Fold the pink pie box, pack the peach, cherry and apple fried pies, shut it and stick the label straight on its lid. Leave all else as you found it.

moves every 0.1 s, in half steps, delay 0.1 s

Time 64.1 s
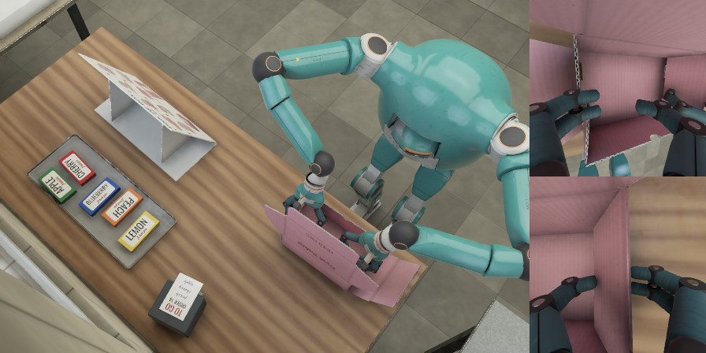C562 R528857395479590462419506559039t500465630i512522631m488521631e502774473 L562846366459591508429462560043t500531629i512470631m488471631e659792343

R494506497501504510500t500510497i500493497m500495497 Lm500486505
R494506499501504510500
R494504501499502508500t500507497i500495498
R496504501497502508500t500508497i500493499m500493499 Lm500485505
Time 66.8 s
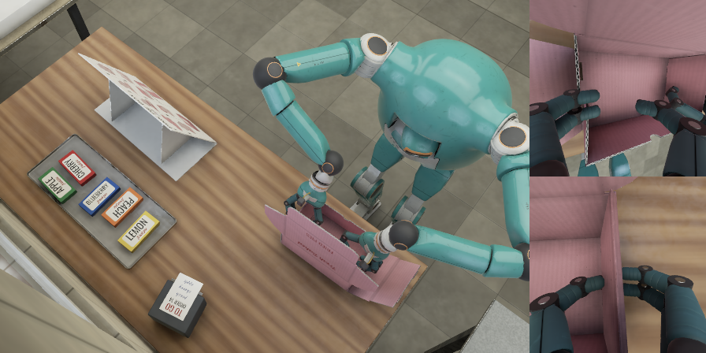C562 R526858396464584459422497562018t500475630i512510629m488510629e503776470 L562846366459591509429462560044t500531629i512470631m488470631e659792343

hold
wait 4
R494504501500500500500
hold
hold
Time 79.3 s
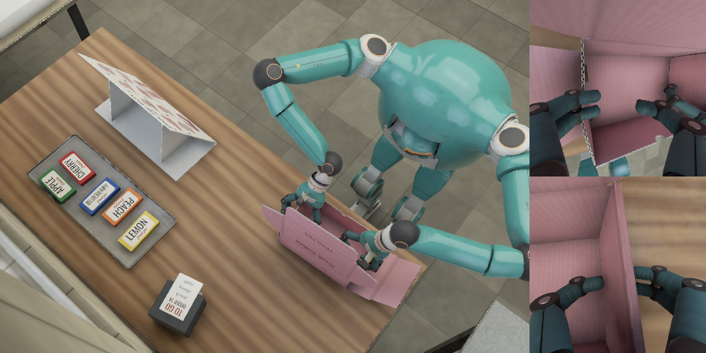C562 R524859396462582457422497563034t500474629i512525631m488526630e502777470 L563846366458591508429462560043t500531629i512472630m488470631e659792343

Lm500498501
Rt500499500 Li500486505
Li500485506
hold
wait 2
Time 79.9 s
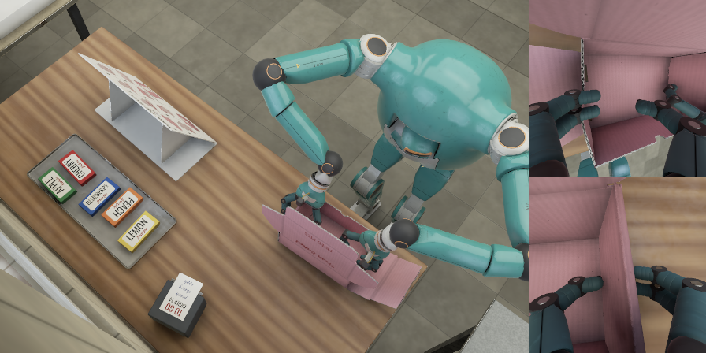C562 R524859396462582457422497563035t500473629i512525631m488526630e502777470 L563846367458590508429462560043t500531629i512471631m488470631e659792343

L500530498
Rt500501501 Li500485505
R500502498
hold
Rt500501500
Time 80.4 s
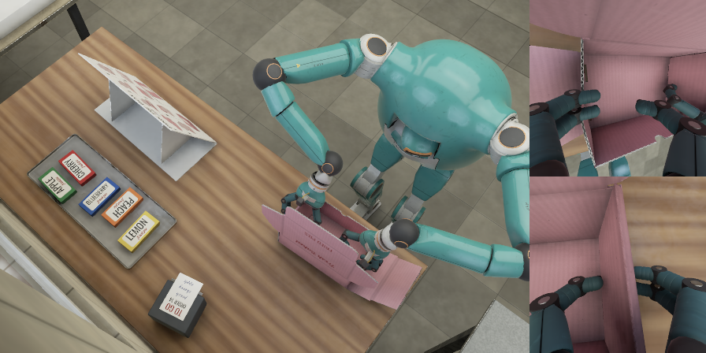C562 R524859396462582457422497563035t500473630i512525631m488526630e502777470 L563845367458591508429462560044t500531629i512471631m488470631e659792343

Lm500499501
R498500498i500495500m500496501 Li500484505
R496500500502500498500 L498530500
R496500501504500497500i500495500m500495500 L498530502
R496500503504500497500i500495500m500495500 L496530501
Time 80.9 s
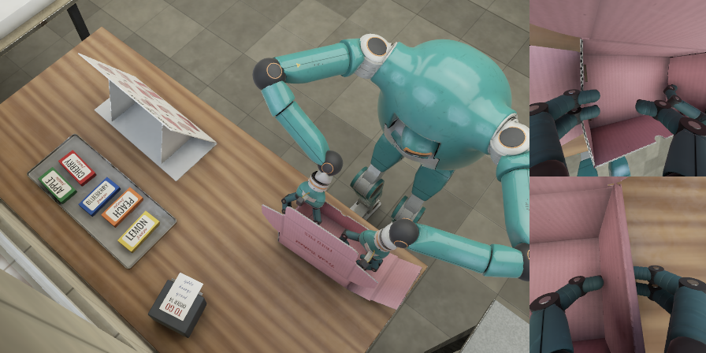C562 R524859396463583458422497563031t500473630i512521631m488523631e502777470 L562845367458591508429462560044t500531629i512470631m488470631e659792343

Rt500500499i500495500m500495500 L496530501
Ri500495500m500495500 L496530501
R498502498i500495500m500495500 L496530501i500487505
Ri500499500m500495500 Li500488505
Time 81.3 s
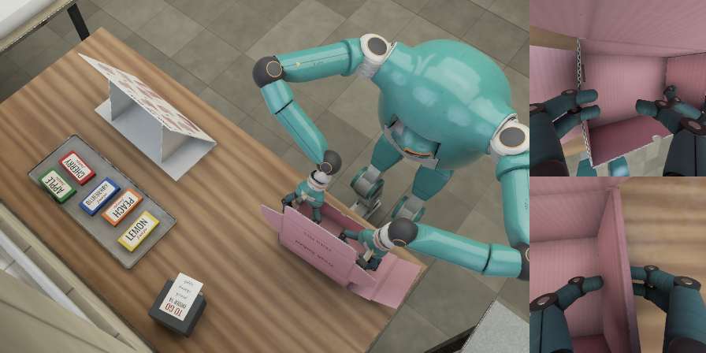C562 R524859397463584459422497563027t500473630i512516631m488517631e502776471 L562845367458591508429462560045t500531629i512467631m488470631e658792343

R498504498t500505499i500498499m500498499 Li500490505
R500506496t500511496i500494496m500495496
R500508496t500516493i500490494m500491494 L500532498i500492505m500498501
R500510496t500514494i500489494m500489494
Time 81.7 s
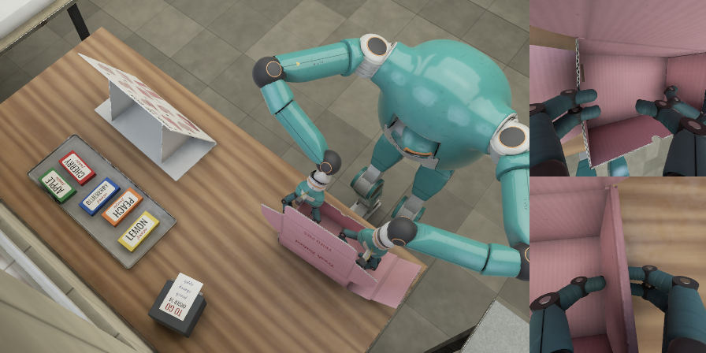C562 R524859397463583459422497563019t500479628i512514630m488515630e502776471 L561845368459591508429463559045t500531629i512467632m488471631e657792343

R502510496t500510497i500488495m500488495 Li500492504
R504510497i500488496m500489496 Li500492504
R507510495t500505500m500489497 Li500492504
Rt500506499i500489496m500489496 Lm500497502
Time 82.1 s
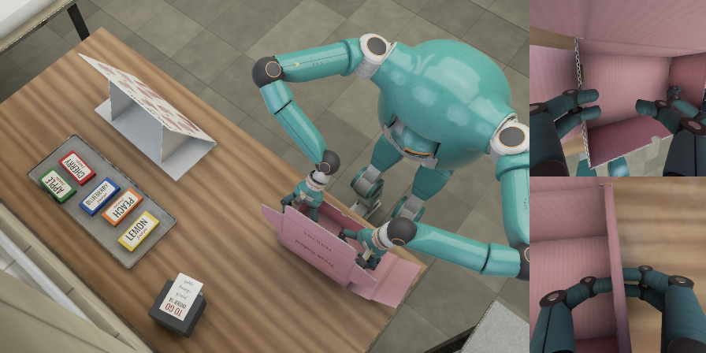C562 R523860397463583459422497563005t500488625i512509628m488510628e502777471 L561845368459591508429463560044t500531629i512469632m488471630e657792343

Li500492504
Ri500488495m500489495 Lm500496502
Li500492503
Lm500495502
hold
R505512493t500503499i500491496m500492497
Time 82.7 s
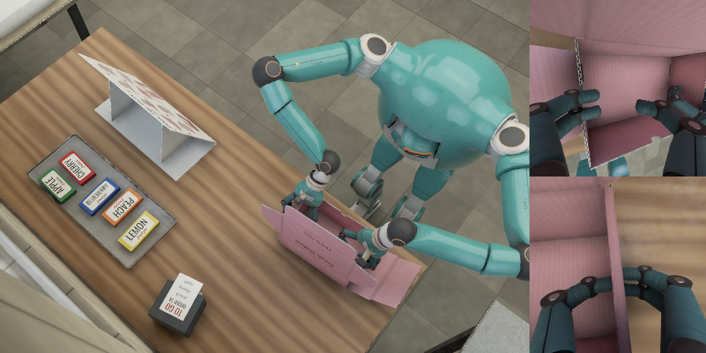C562 R523860398463583459422497563005t500488626i512509629m488510629e502777472 L561845368459591508429462560043t500531629i512470632m488472630e657792343

R505514495t500501500i500493497m500493497 Lm500494502
R502516496t500500501m500493498 Li500492503m500494503
R502518496
R502514496t500500501m500494498 Lm500494503
Ri500495498m500495498 Li500492502
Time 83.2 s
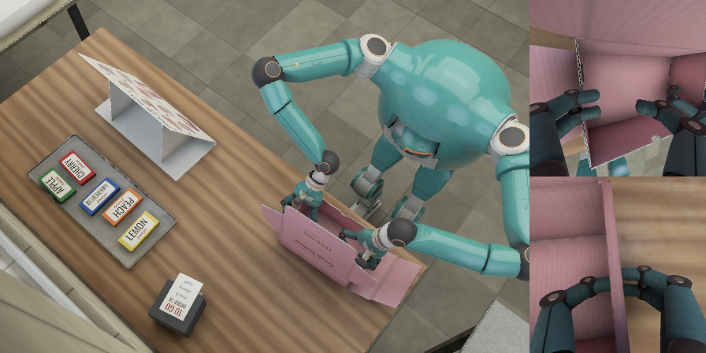C562 R523861398463583459422497563005t500487627i512508628m488509629e502777472 L561845368459591508429462560043t500531629i512470631m488471630e657792343

hold
Rt500500501i500496499m500496499 Li500493502
Lm500493503
Lm500493504
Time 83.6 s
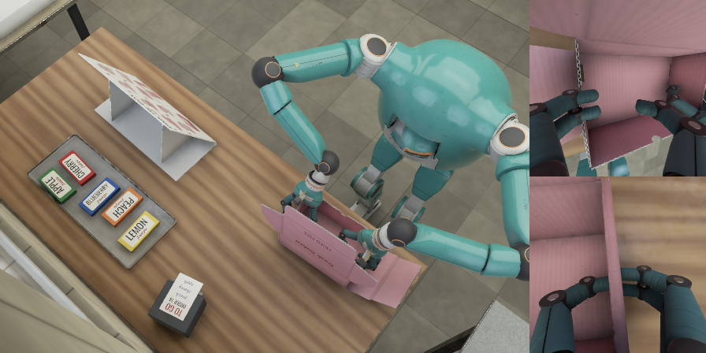C562 R523861398463583459422497563005t500486628i512508628m488509629e502777472 L561845368459591508429462560044t500531629i512469631m488471630e657792343

Rt500500499 Li500495503
hold
R502512496502500500500
R502514496504502502500e506502483
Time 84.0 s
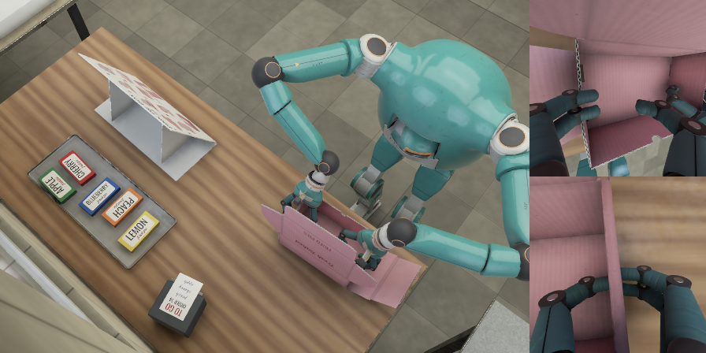C562 R523861398463583459422497563006t500485628i512508629m488509629e502777472 L561845367459591508429462560044t500531629i512469631m488470631e657792343

R502518496e509504479 L502526500i500495503
R502522496i500497499 L502522500
R502526496 L500518500i500495502m500496502
R502530496t500502499m500498499 L500514500i500496502
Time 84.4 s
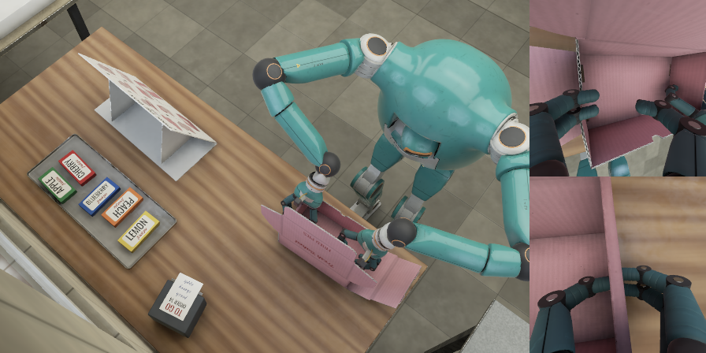C562 R523862398462584461423495564006t500485627i512508629m488509629e502777470 L561845367459591508429462560045t500531629i512469631m488468632e657792343

R502534496500500502500 L500514500m500498501
R502536496 L500514500m500499500
R500536498i500496499 Lm500500499
Li500498501m500501499
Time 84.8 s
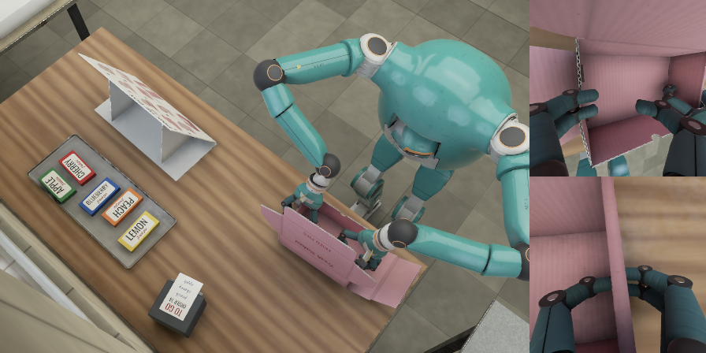C562 R523863398462584462423495564006t500487627i512510629m488511629e503777469 L561845367458590509430461560046t500531629i512469631m488467633e658792343

hold
Lm500501500
Lm500501500
Lm500501500
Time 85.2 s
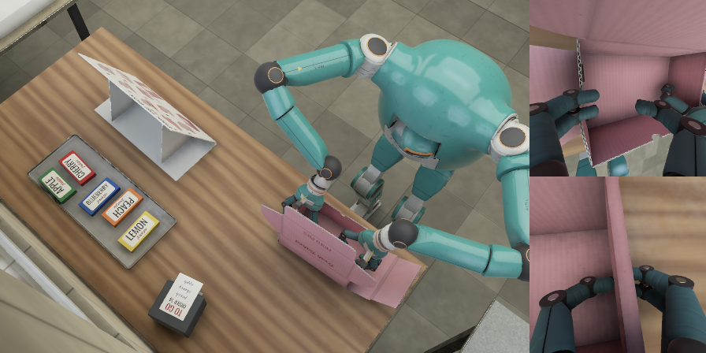C562 R523864397461585464424493565008t500487626i512511630m488512630e503778468 L562845367458590509430461559045t500531629i512470631m488468631e658792343

Li500498501m500501500
R498526500 Lm500501500
hold
hold
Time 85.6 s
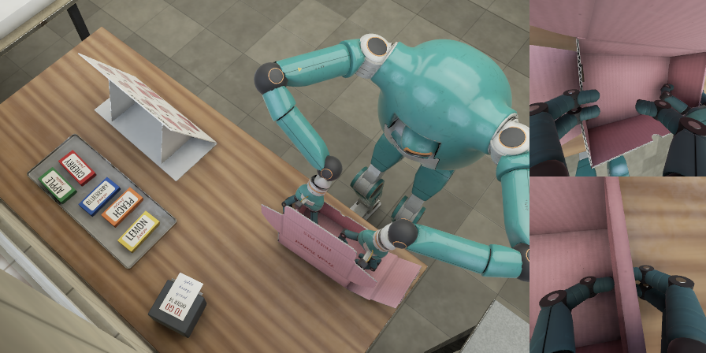C562 R523864397461585464424493565007t500487626i512511630m488512630e503778467 L561845367458590509430461559044t500531629i512470631m488470631e658792343

hold
R498518500t500499500i500495498m500495498 L500518500i500497502
R498512500t500493502i500503500m500503500 L500522500
R498506500t500486503i500511500m500512501 L500522500
R496498501t500483504i500517501m500514501 Li500495503
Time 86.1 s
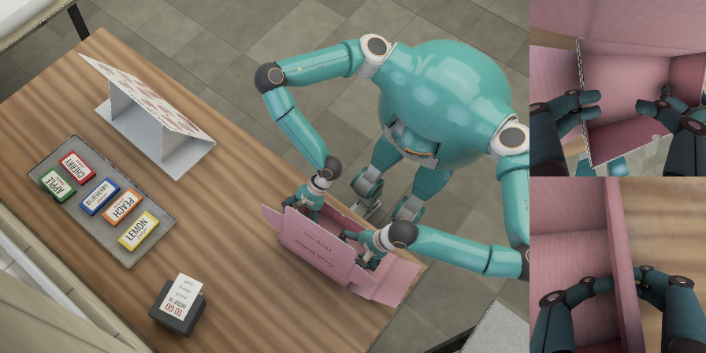C562 R524864397461585464424493565010t500486627i512512630m488513630e503778467 L561846367458590509430461559042t500531629i512472630m488471630e658793343

R494492501i500516500m500515500 Li500494503m500498501
R496488501i500510500 Li500493503
R498488500m500505500 Li500492503
R498484498498500498500 Lm500497502
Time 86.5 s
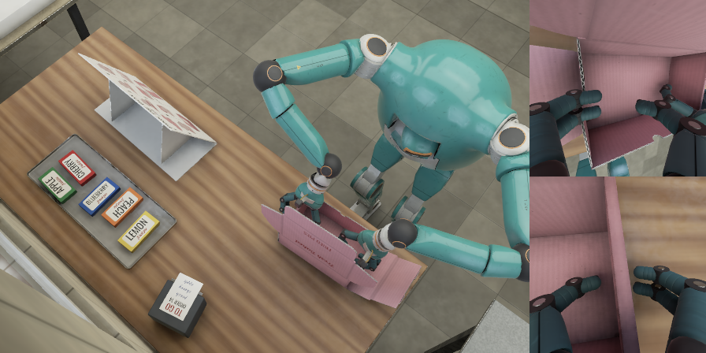C562 R523862398461584462423494564042t500469631i512529631m488528630e503777469 L561846367458590509429461559042t500531629i512473630m488471630e658793343

R500474498503498490500t500500499 Li500492504
R502464498508496481500 Li500491504m500497502
R504452499512494469500e497460538 Le504512500
R506444497513490459500e499462542 Li500491504
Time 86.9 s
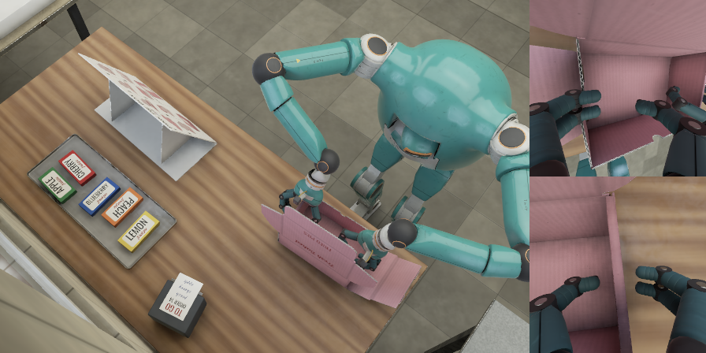C562 R524856398468587463422498563044t500469630i512530631m488530631e502773473 L561846367458590509429461559043t500531629i512472630m488471631e658792343

R511440495514490455500
R517448494512490453500 L500518500
R530460486503490446500 L500500502i500491504
R538478483497490441500 L500478504
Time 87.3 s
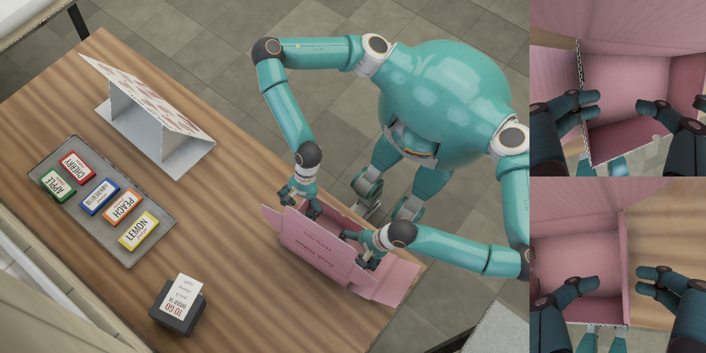C562 R527843398499596471420516558044t500469630i512530631m488530631e501767481 L561846367458590509429462559043t500531629i512471631m488470631e658793343

R532498486496494455500 L501458506m500499500
R519512492495496473500 L505446505i500502499m500501499
R510524497 L516444500502502500500i500506497
R504530500 L529444492500502496500i500507497
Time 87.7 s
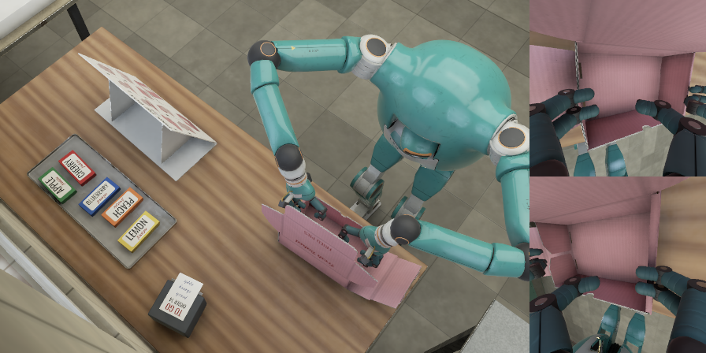C562 R534841395531590470427543553044t500469630i512530631m488530631e499774484 L562838368458590510430460559048t500531629i512463634m488469632e659789343

R502526500500500498500 L543444481501504494500
L549450476503504492500e538466503
Rm500504504 L532470484
Ri500503502 L511490493
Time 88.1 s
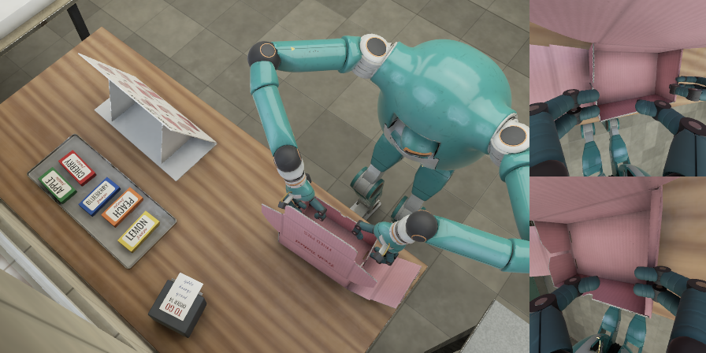C562 R534842395531590469427543553042t500469630i512528629m488527628e499775483 L571826366461591512430462560044t500531629i512470631m488469631e666783343

Rm500505505 L500502498500502498500
Rm500506505
Ri500504503m500506506
Rm500507506
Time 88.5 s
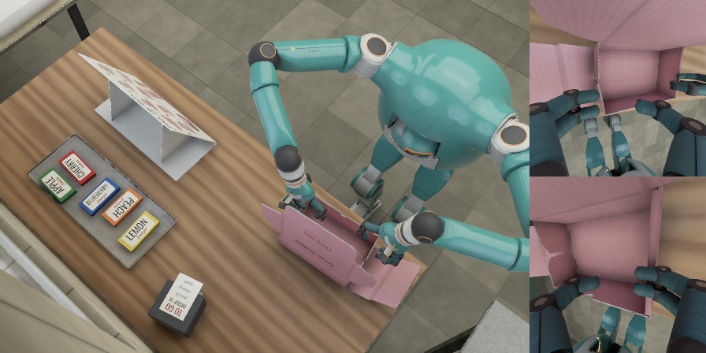C562 R534842395531590470427543553042t500469630i512528629m488527628e499774483 L573824365462592513430463561044t500531629i512470631m488469631e667782343

hold
Rm500507506
L498504498
Ri500504502m500508506
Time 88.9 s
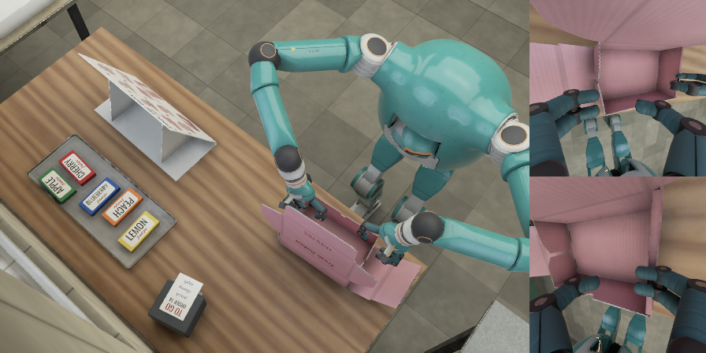C562 R534842395531590470427543553043t500469630i512529631m488528630e499774483 L573824365462592513430463561044t500531629i512470631m488469631e667782343

Rm500508505
hold
Ri500503501m500508505
Rm500509505 L520496482507500505500
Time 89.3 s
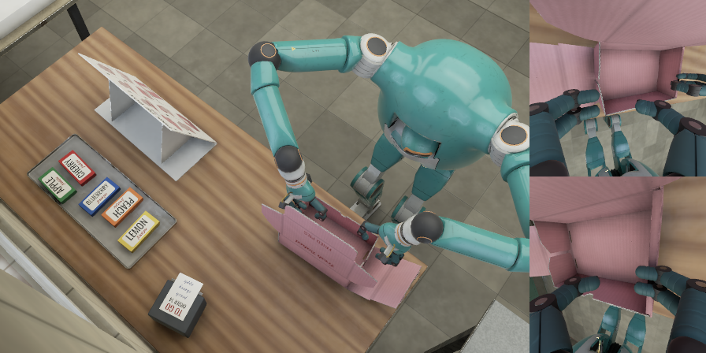C562 R534842395531590470427543553043t500469630i512530631m488529630e499774483 L573824365462592513430463561044t500531629i512470631m488469631e667782343

L560490453521500513500
L591488431532498518500
Ri500504500m500510505 L598490426534498520500
Ri500503500 L594506427533500524500
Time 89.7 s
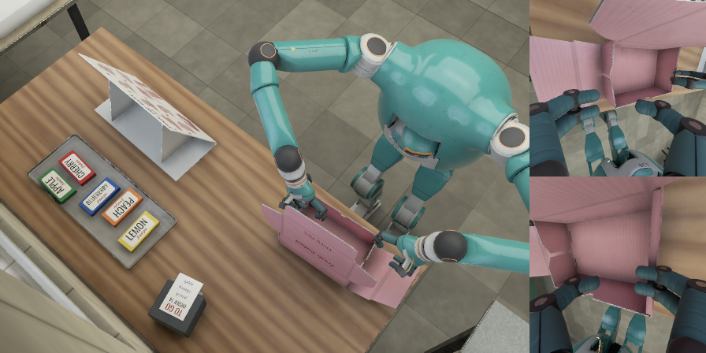C562 R534842394531590470427543553044t500469630i512530631m488529631e499774483 L584822357455586524433450555044t500531629i512470631m488469631e684783345

L590532429531502526500
L581552434529502528500e565502530
L574566439527500528500e542510519
Rm500510505 L554578454525500527500e522534505
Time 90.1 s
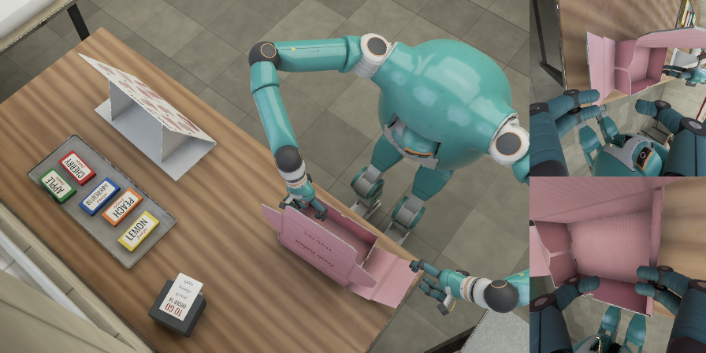C562 R534842394531590470427543553044t500469630i512531631m488529631e499774483 L603827343440568543446426541044t500531629i512470631m488469631e704783353

Ri500501500 L527594475521502525500
L503598490517502522500
L490592503514500518500
L480578512509500511500
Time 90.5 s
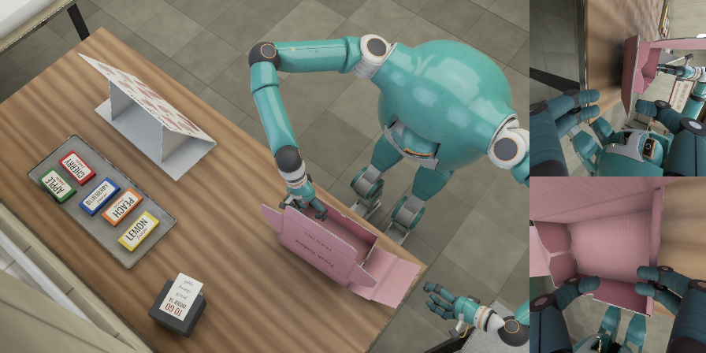C562 R534842394531590470427542553044t500469630i512531631m488529631e499775483 L610845337429547552462412528044t500531629i512470631m488469631e706794353

Ri500500501 L471558519503500506500
Rm500511505 L474534517
Ri500499500 L485514508
L496504501500500498500
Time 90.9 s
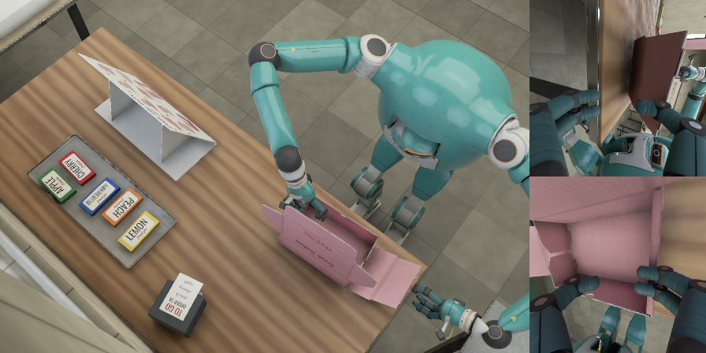C562 R534842394531590470427542553044t500469630i512531631m488529631e499775483 L606857340426540554468408524044t500531629i512470631m488469631e702805352

hold
hold
L487500504
L476498513
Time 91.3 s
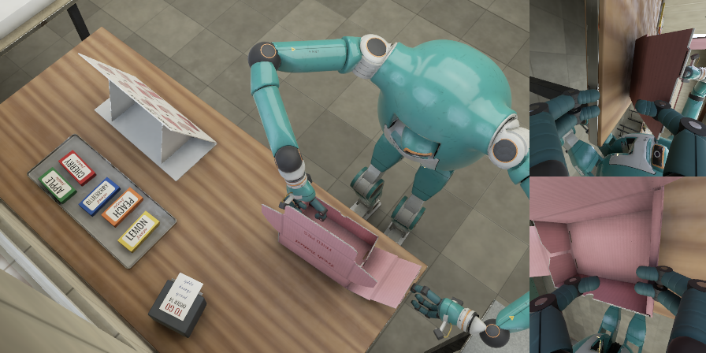C562 R534842394531590470427543553044t500469630i512531631m488529631e499775483 L605858340426541554467409524044t500531629i512470631m488469631e702805351

Rm500512505 L471490519
L471480519
L471478519
L467480522
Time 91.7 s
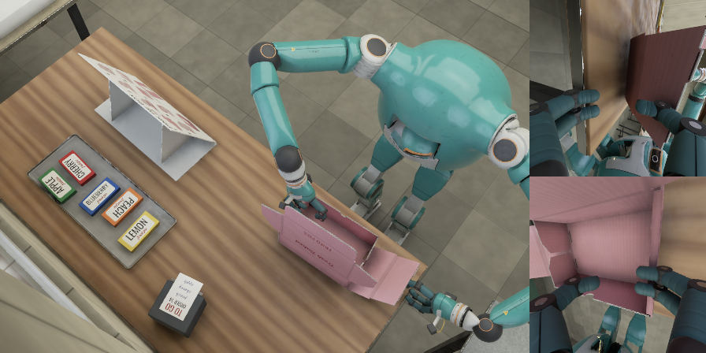C562 R534842394531590470427543553044t500469630i512530631m488529631e499775483 L599855345426541554467409524044t500531629i512470631m488469631e701804351

L460484527
Rm500512505 L456488531
L452492530e477496491
L452494532498500498500e475496491
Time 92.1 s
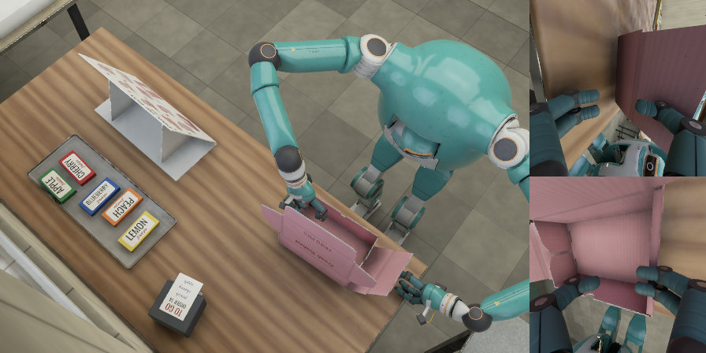C562 R534842394531590470427543553044t500469630i512530631m488529631e499775483 L592851350426541554467409524044t500531629i512470631m488469631e699804350

L452490532497500496500
Rm500512505 L452486532497500496500
L452480532495500495500
L454478533495500493500t500501501
